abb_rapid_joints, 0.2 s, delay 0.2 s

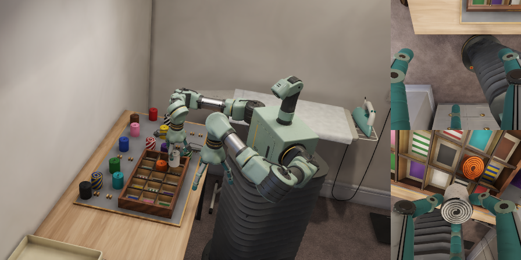R joints 85 40 -70 114 -138 136 -28, 445 -185 977, -1 0 -100, -64 -77 1, 48, tips 0 -32 147, 28 16 146, -28 16 146. L joints 117 37 -86 107 -110 129 -62, 422 164 1126, 0 0 -100, 0 -100 0, 142, tips 0 82 147, 71 -41 147, -71 -41 147. Torso joints 325. Base. Camera 900 1118 2014, -32 -78 -54, -94 32 10
T_ROB_R: MoveAbsJ [85.1,40.2,-70.3,113.7,-137.6,136.2,-28.2], vmax, fine, tool0;
T_ROB_R: g_MoveTo 48.4;
T_ROB_R: Set_thumb [0.0,-31.8,146.5];
T_ROB_R: Set_index [28.2,16.0,146.5];
T_ROB_R: Set_middle [-28.0,16.2,146.3];
T_ROB_L: MoveAbsJ [116.9,37.2,-85.9,107.1,-109.6,128.7,-62.5], vmax, fine, tool0;
T_ROB_L: g_MoveTo 142.1;
T_ROB_L: Set_thumb [0.0,82.0,146.6];
T_ROB_L: Set_index [71.1,-41.0,146.5];
T_ROB_L: Set_middle [-71.1,-41.0,146.5];
Set_torso [325.1];
Set_base [0.0,0.0,0.0];

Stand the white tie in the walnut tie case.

T_ROB_R: MoveAbsJ [84.9,32.5,-73.7,108.4,-137.7,131.3,-23.0], vmax, fine, tool0;
T_ROB_R: g_MoveTo 33.8;
T_ROB_R: Set_thumb [0.0,-21.2,143.4];
T_ROB_R: Set_index [15.3,9.8,142.5];
T_ROB_R: Set_middle [-15.3,9.2,141.8];
T_ROB_L: MoveAbsJ [117.4,37.1,-86.1,106.8,-109.2,128.7,-62.6], vmax, fine, tool0;
Set_torso [322.8];
Set_base [0.1,-0.2,0.0];
